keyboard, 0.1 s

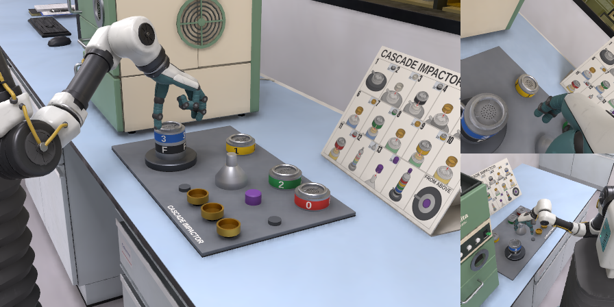R -113 436 1223, 0 100 0, 79 0 61, 84, tips 15 -3 125, 24 96 125, 6 96 126, -10 40 66, -21 39 59. Base. Camera 581, 0 39 92, 100 0 0

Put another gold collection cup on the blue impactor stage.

> d6 f7 s18 e3 x1
